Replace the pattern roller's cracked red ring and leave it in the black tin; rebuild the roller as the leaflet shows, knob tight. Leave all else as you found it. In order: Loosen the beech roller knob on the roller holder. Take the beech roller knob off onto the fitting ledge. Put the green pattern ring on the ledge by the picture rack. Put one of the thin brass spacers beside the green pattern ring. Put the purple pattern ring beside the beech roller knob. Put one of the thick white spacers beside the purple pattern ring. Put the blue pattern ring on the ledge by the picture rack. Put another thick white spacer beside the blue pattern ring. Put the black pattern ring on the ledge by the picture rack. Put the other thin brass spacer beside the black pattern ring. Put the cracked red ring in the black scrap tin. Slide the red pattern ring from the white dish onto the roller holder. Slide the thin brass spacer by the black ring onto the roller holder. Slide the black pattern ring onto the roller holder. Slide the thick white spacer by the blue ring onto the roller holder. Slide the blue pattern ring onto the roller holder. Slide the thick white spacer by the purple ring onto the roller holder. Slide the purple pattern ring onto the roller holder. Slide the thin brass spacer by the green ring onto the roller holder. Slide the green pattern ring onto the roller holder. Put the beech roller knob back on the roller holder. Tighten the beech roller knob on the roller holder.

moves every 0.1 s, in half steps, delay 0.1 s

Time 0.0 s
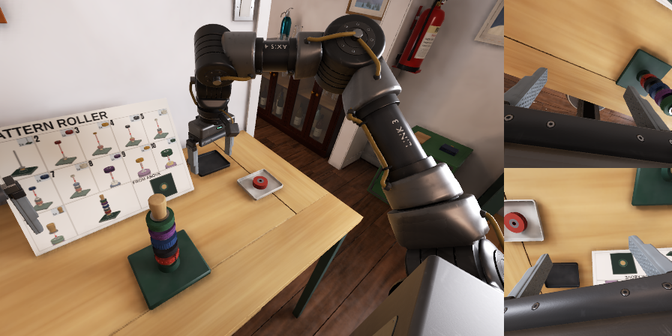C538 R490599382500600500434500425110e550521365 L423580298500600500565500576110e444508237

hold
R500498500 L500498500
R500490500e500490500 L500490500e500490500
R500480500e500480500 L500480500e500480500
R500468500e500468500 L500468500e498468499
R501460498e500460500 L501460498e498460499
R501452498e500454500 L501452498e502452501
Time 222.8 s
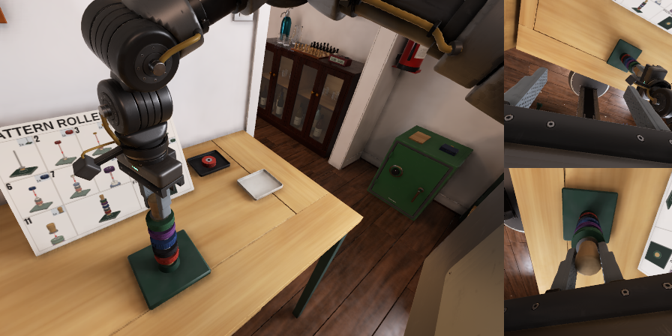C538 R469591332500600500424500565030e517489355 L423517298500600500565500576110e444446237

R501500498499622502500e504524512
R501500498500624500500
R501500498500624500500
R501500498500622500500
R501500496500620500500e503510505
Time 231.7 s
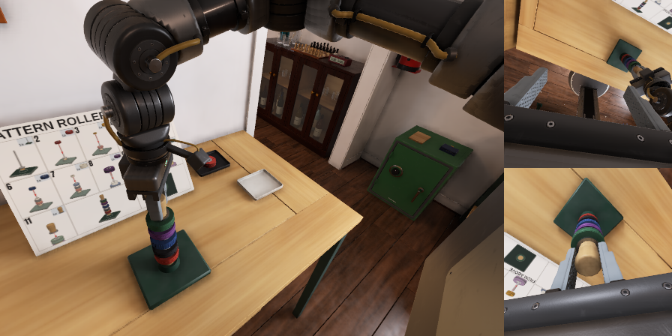C538 R470591332500600500493500400030e518498359 L423517298500600500565500576110e444446237

R497500497500562500500
hold
hold
hold
R496500499500496500512
R496500499500486500500
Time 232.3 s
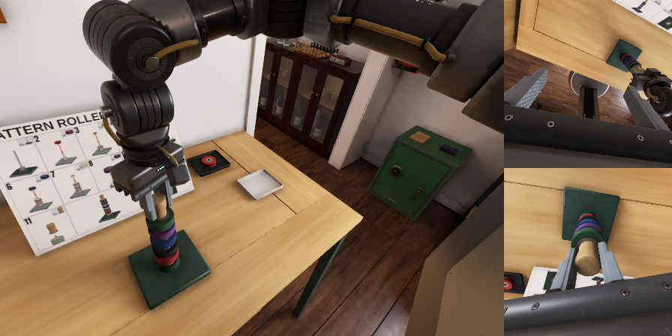C538 R470591332500600500449500414030e518500360 L423517298500600500565500576110e444446237

R496500499500456500500
R496500499499422502500
R498500499500398500500
R502498501500386500500e497470490
R503498499500380500500
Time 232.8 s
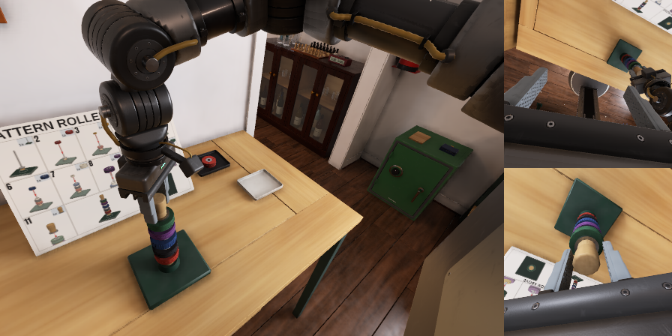C538 R469591332500600500492500400042e518498359 L423518298500600500565500576110e444446237

R503498499500378500500
R501500498500378500500
R500500500500380500500e494472485
R499500502500378500500
R500500500500376500500
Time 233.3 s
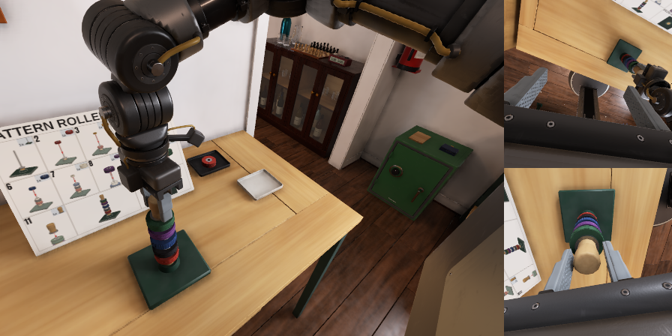C538 R470591331500600500581500442042e517492356 L423517298500600500565500576110e444446237

R500500500500378500500e495472484
R500498500500380500500
R500498500500378500500e499484491
R500500500500378500500
R502500501498378499500e501500503
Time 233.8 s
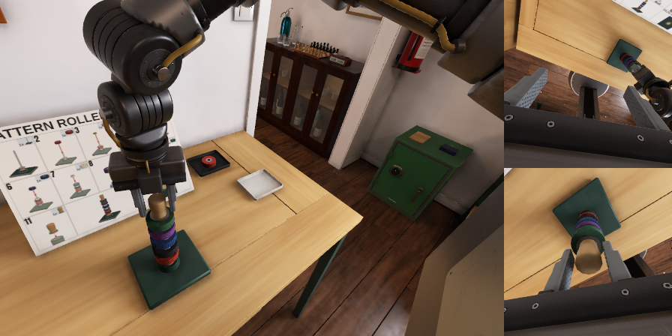C538 R469591331500600501591500541042e516486353 L423517298500600500565500576110e444446237

R500500500498378499500e501500503
R500500500500378500500e503504505
R501500498499376502500
R501500498500378500500e500500500
R500500500500378500500e501502503
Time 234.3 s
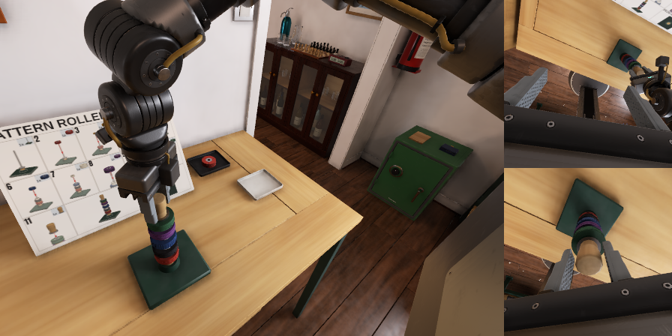C538 R470591331500600500509500600042e516485353 L423518298500600500565500576110e444446237

R500500500500378500500e501502503
R500498500500378500500e501502503
R500500500500380500500
R500500500500378500500e500500500
R500500500500376500500
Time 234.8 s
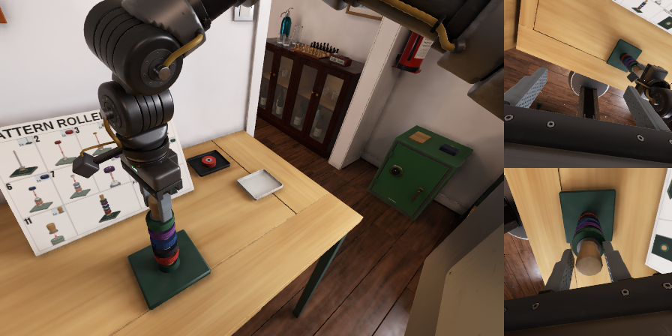C538 R469591332500600500414500550042e515485352 L423517298500600500565500576110e444446237

R500500500500380500500
R500500500500388500500
R500498500500404500460
R503498499498442499460
R502500501500486500460
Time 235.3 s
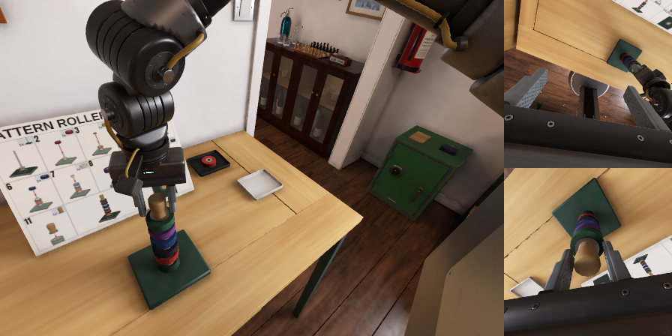C538 R469591331500600500406500466042e515482350 L423517298500600500565500576110e444446237

R498500499500538500469
R498500499500576500500
R498500499500604500500
R500500500500616500500
R500500500500622500500
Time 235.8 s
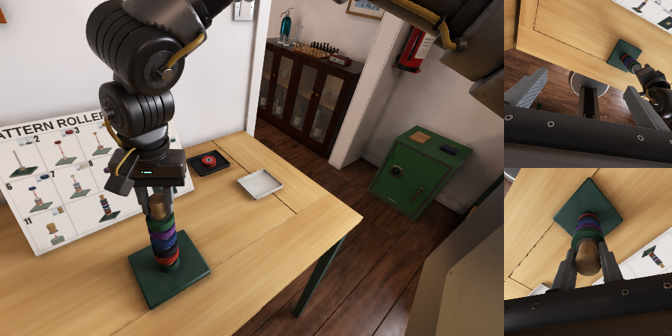C538 R470591331500600500400500498030e515484352 L423517298500600500565500576110e444446237

R500500500500622500500
R500500500500622500500
R501500498500622500500
R501500498500622500500
R501500498500622500500
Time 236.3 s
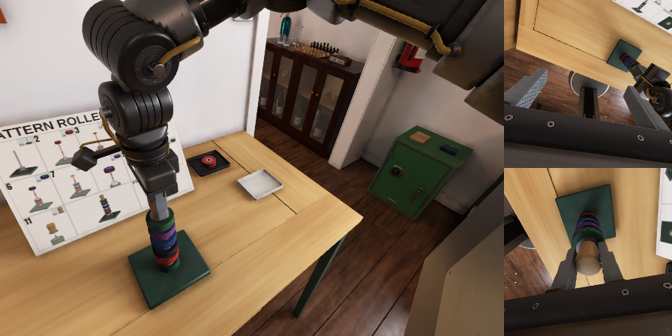C538 R469591332500600500457500590030e517493357 L423517298500600500565500576110e444446237

R501500498500622500500
R501500498500622500500e506522513
R501500496500622500500
R501500496500622500500e501506503
R501500496500622500500e500502500
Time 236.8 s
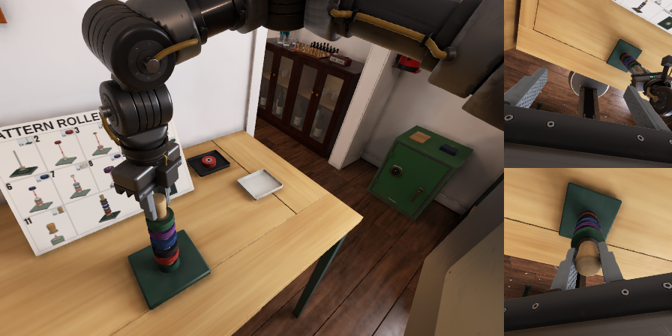C538 R469591332500600500548500588030e518498359 L423517298500600500565500576110e444446237

R501500496500620500500e499494497
R501500496500622500500
R501500496500622500500e500500500
R499500496500624500500e499496497
R499500496500622500500
